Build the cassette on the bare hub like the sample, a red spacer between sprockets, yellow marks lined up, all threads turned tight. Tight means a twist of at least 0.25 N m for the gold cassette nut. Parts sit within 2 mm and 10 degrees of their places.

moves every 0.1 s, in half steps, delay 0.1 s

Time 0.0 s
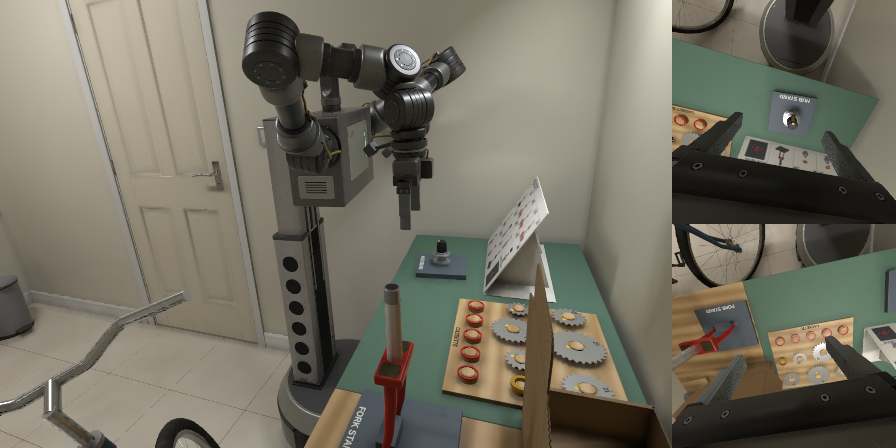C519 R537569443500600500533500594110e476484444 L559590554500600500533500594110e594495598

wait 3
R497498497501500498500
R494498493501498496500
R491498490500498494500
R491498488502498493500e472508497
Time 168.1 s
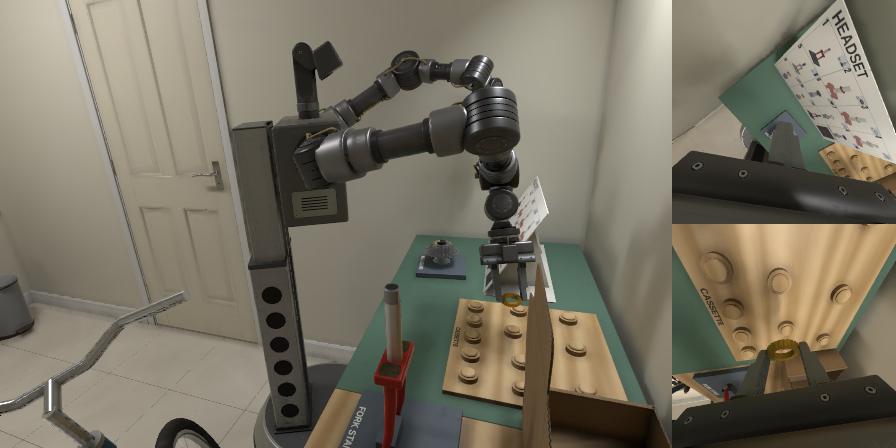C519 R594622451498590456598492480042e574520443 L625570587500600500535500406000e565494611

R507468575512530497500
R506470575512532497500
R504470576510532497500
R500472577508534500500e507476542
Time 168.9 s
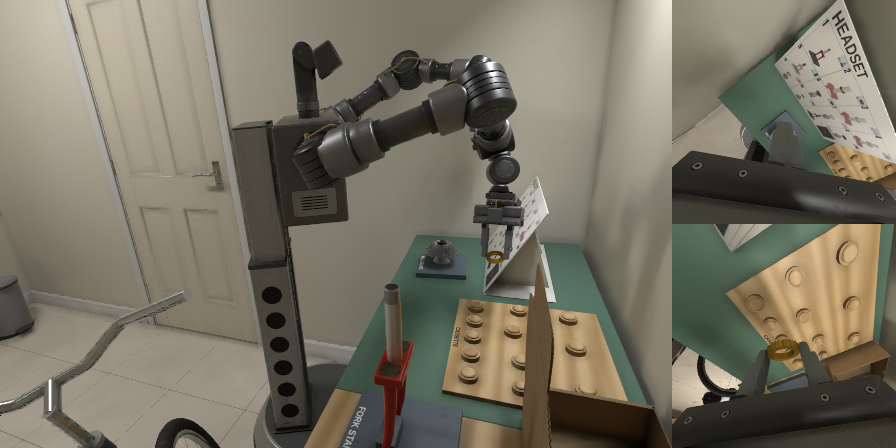C519 R595611480485595472580495440042e577512457 L625570587500600500535500406000e565494611

R488490580507538502500
R486492580505540505500e508500537
R485496583506538507500e507498542
R485500585506538507500e508506539
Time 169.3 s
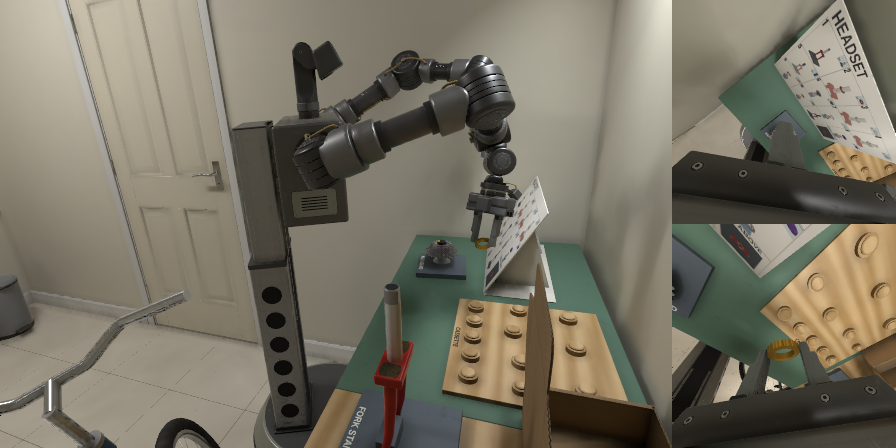C519 R592609496476595482561500420042e579513464 L625570587500600500535500406000e565494611

R485506583503538505500
R486508580504538507500
R486512580502536508500
R486514580503536510500
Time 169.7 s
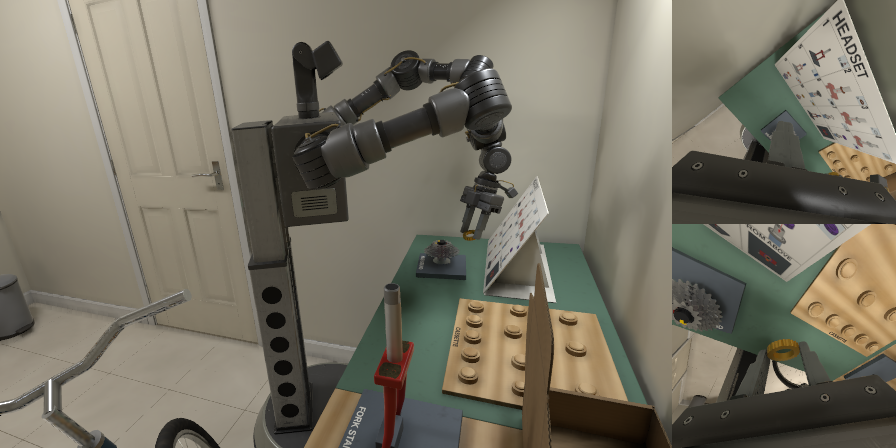C519 R589610515467594493534505406042e582518473 L625570587500600500535500406000e565494611

R484518581501534510500
R486520578501534510500
R486524578500530508500
R487524576500530508500
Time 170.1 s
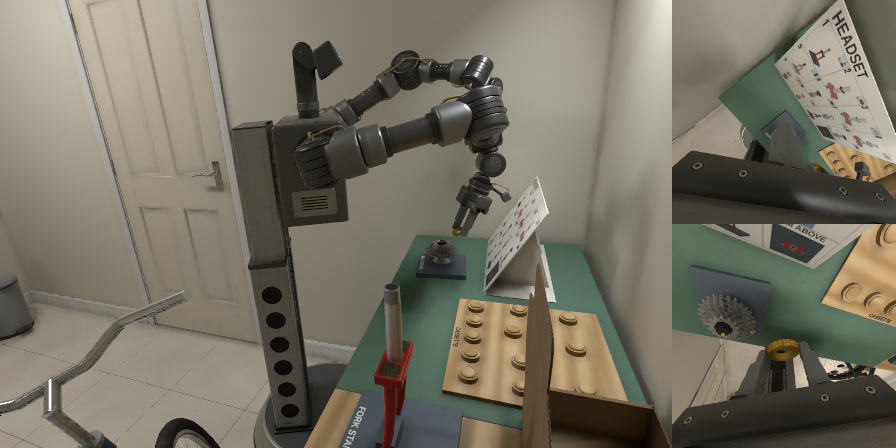C519 R586613530460592501513506401042e583524479 L625570587500600500535500406000e565494611

R487528576499528511500
R487530574499526511500
R487532570499524511500
R487534561498524509500
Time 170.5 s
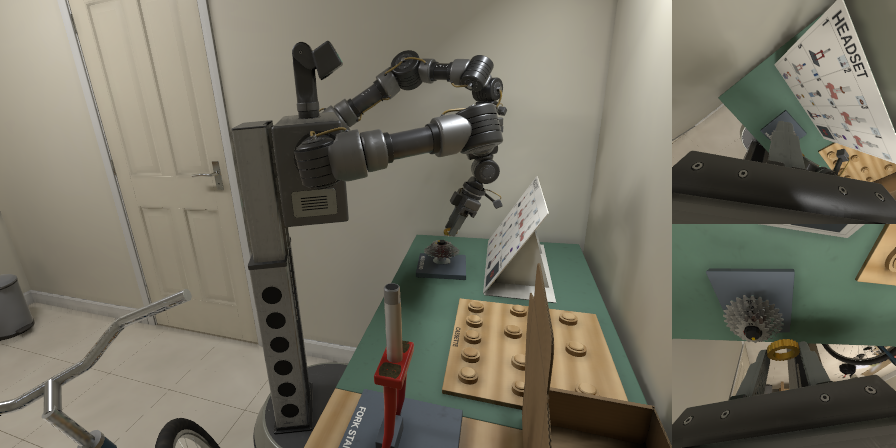C519 R583620547454588509490505401042e584536491 L625570587500600500535500406000e565494611

R489532551498522509500
R491528537498522509500
R495522526498520509500
R496518518499520511500
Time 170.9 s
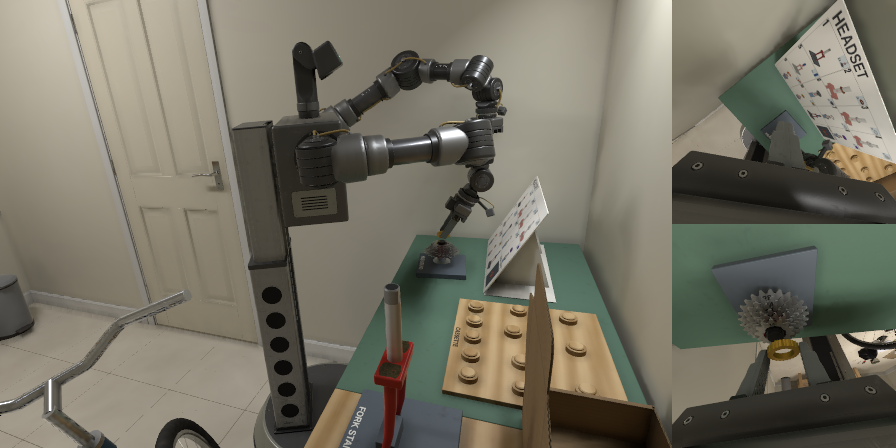C519 R581625556451586515476503403042e584542496 L625570587500600500535500406000e565494611

R499514511498516509500
R499510504498512507500
R499506502499508504500
hold
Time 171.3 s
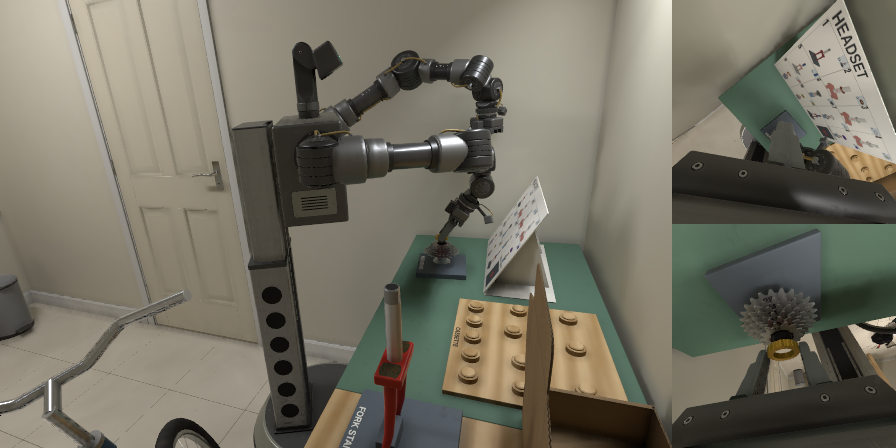C519 R581628559447583519465499406042e584547496 L625570587500600500535500406000e565494611

R499502498500500500500
hold
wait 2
R498502501
R498506501499500498500
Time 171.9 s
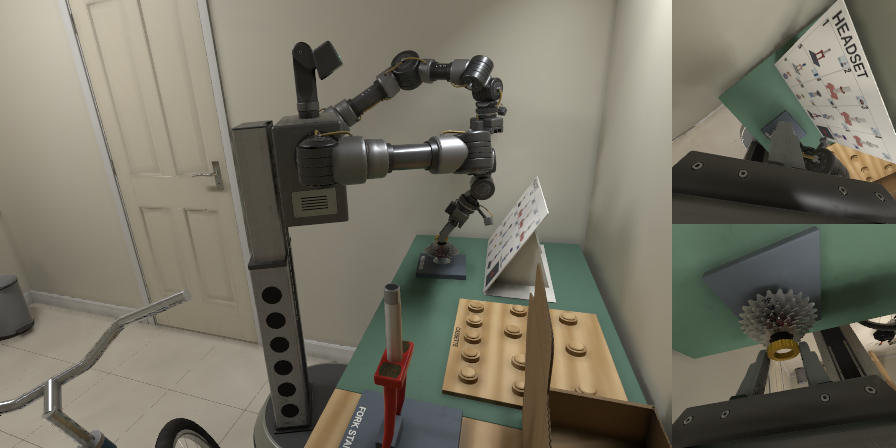C519 R581629559447582520464499407042e584548496 L625570587500600500535500406000e565494611

R498510499
R499510498
R500512500
R500510500
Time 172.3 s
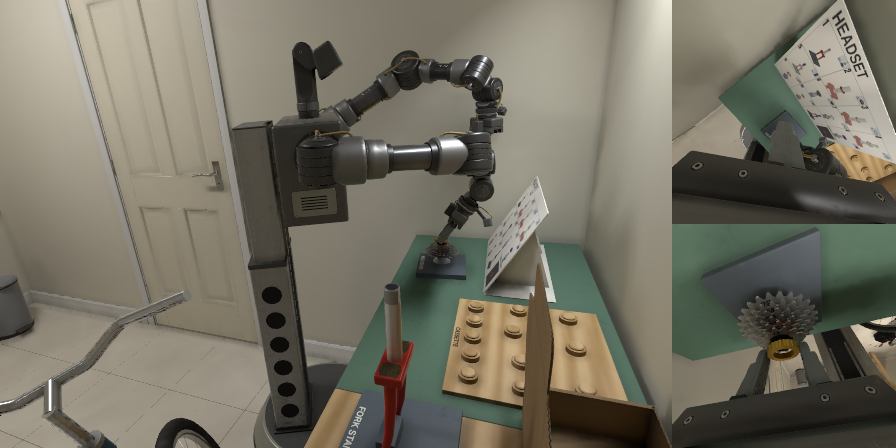C519 R580631558448583520463499407042e584549496 L625570587500600500535500406000e565494611

R498498501
hold
hold
hold
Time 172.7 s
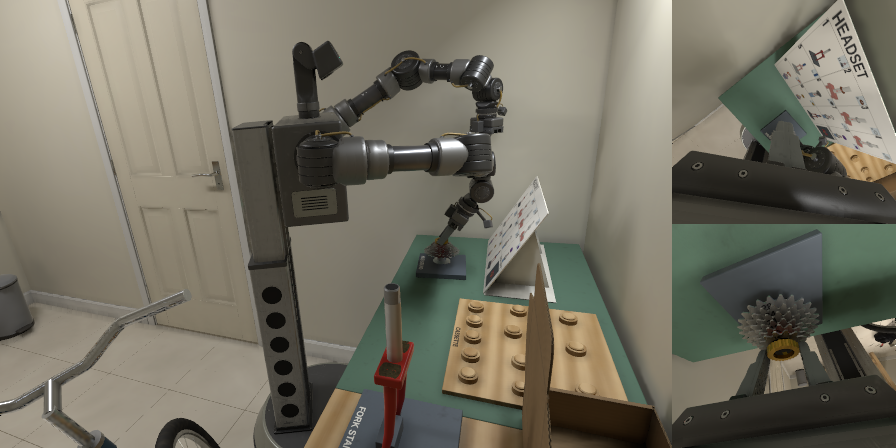C519 R580632559448583520464499407042e584549496 L625570587500600500535500406000e565495611

hold
hold
R502504499
R504506499
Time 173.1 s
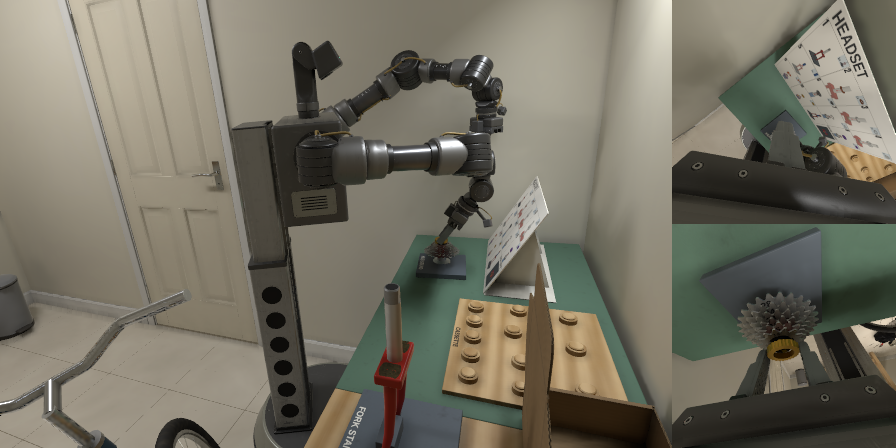C519 R580631559448583520464499407042e584549496 L625570587500600500535500406000e565494611

hold
R501500502
R499500502
R497500503
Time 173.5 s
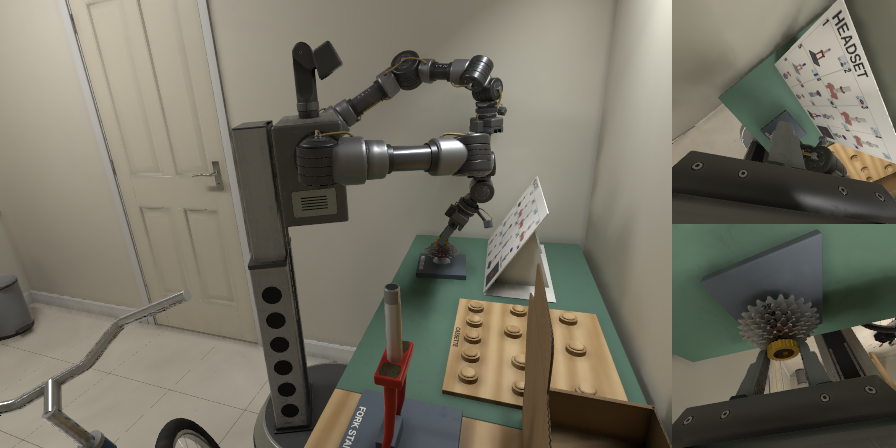C519 R580632559448583520464499407042e583549497 L625570587500600500535500406000e565494611

hold
R496500501
R496500499
R498500499
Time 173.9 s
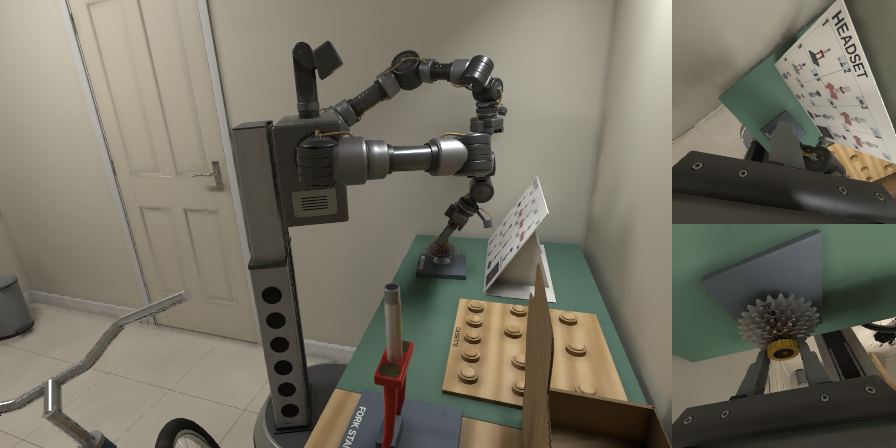C519 R580632559448583520463499407042e584549496 L625570587500600500535500406000e565495611

R499500498
hold
R502500499
hold
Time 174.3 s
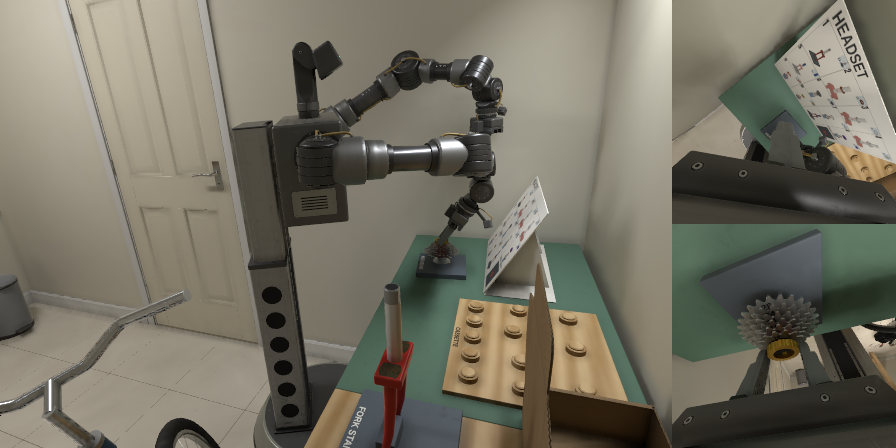C519 R580632558448583520463499407042e584549496 L625570587500600500535500406000e565494611

R500500500
R498500501
hold
hold
R500500500500500500514
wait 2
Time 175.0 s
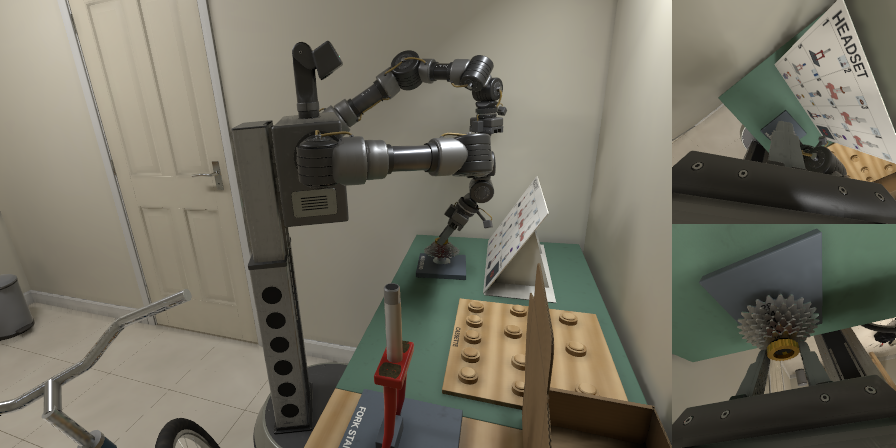C519 R580632559448583520463499407042e584549496 L625570587500600500535500406000e565494611

hold
hold
hold
R498500501499500498500
R500500500498500492500
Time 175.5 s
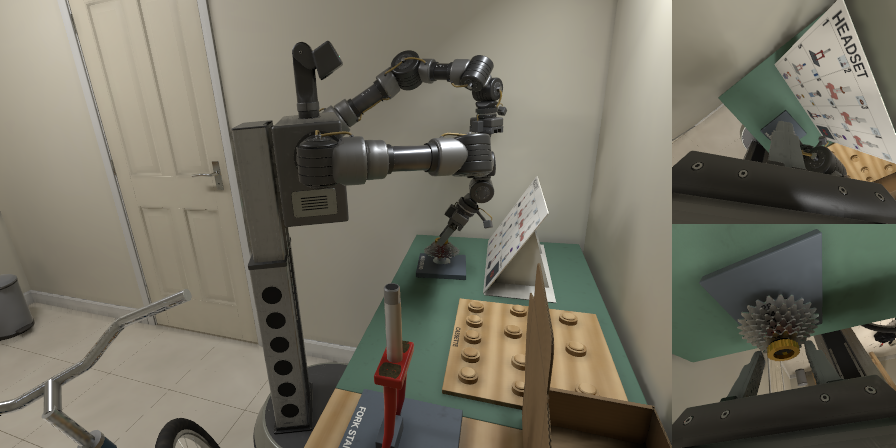C519 R580632558448583520463499407056e584549496 L625570587500600500535500406000e565494611

R500500500494500485500
R500498500492500479500
R500500500491500475500
R502500499490500472500
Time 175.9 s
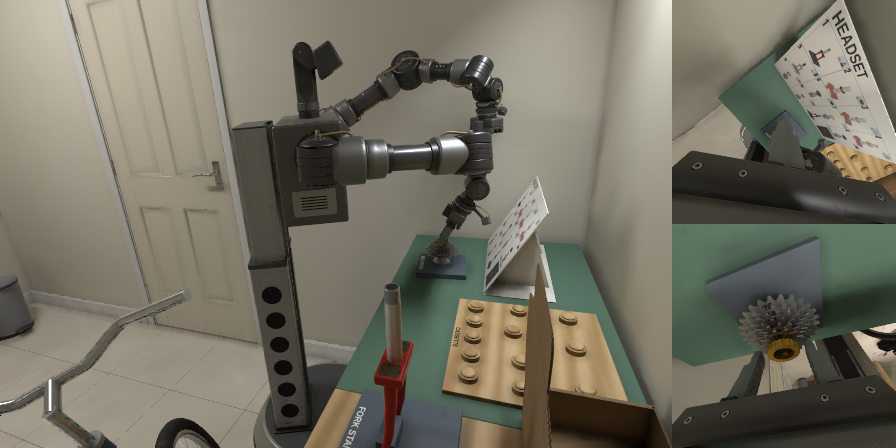C519 R581632559458589516463499407056e584547495 L625570587500600500535500406000e565494611

R502500499487500468500
R502498499487500468500
R502500499487500468500
R502500499488500470500
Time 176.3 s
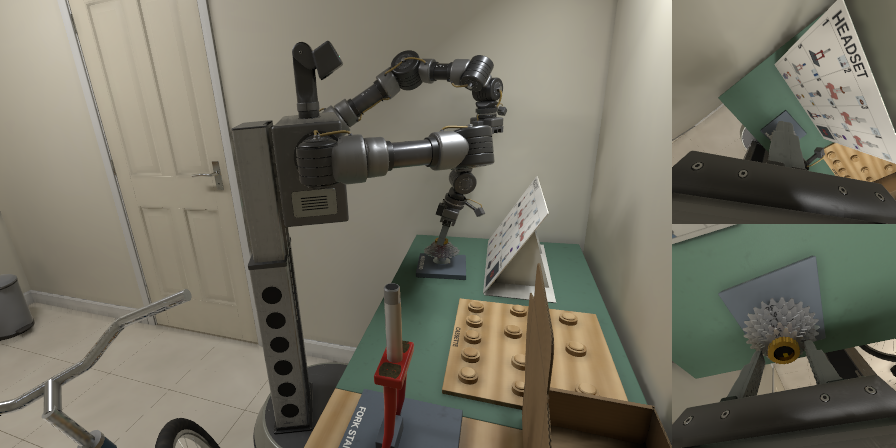C519 R581632558475596510463500407056e584544496 L625570587500600500535500406000e565494611

R502500499489500474500
R500500500491500475500
R500500500492492479500e495472526
R501500498497456488500
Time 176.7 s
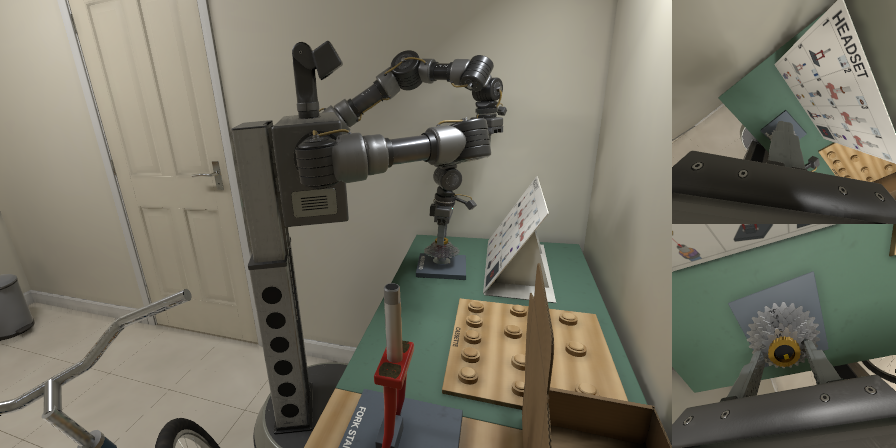C519 R581632558495600502463500407056e583540500 L625570587500600500535500406000e565494611

R500500500499416496500
R499502498499396498500
R500500500500390500500
R500500500500388500500e491466515
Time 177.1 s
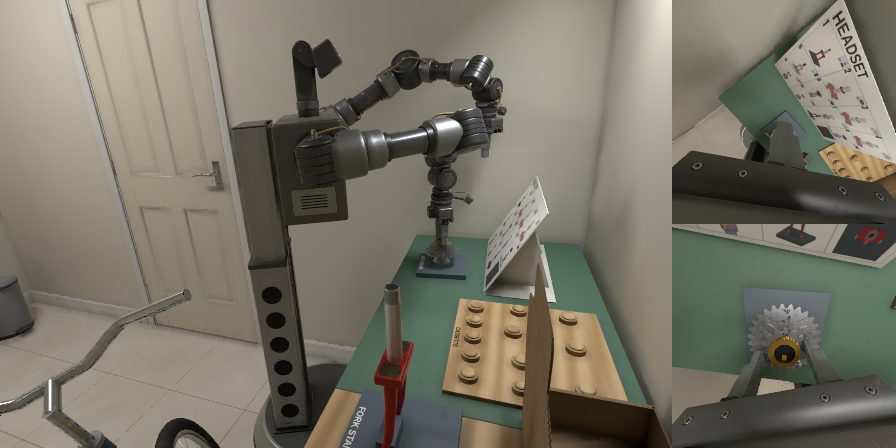C519 R581632558500600500521500402056e582534504 L625570587500600500535500406000e566494612

R500498500500390500500
R500498500500390500500
R500498500500390500500
R500500500500390500500
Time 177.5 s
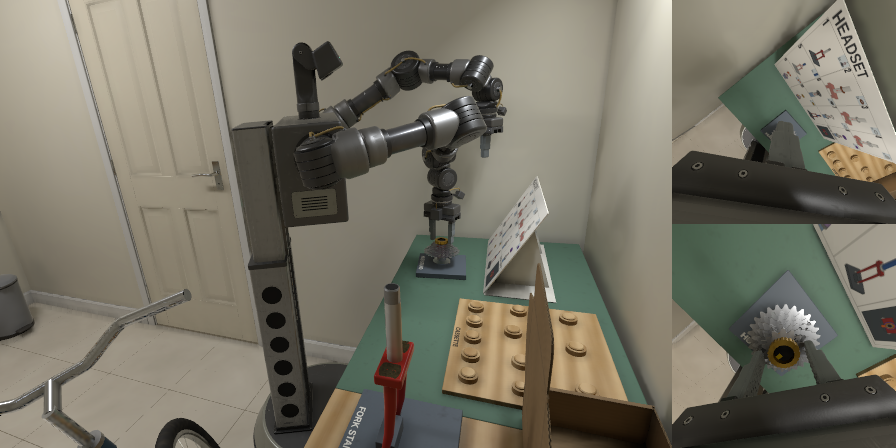C519 R581632558500600500578500437056e580529506 L625570587500600500535500406000e565495611

R500498500500390500500
R498500501500390500500e497492505
R500500500500388500500e500500500
R500500500500390500500e501502498
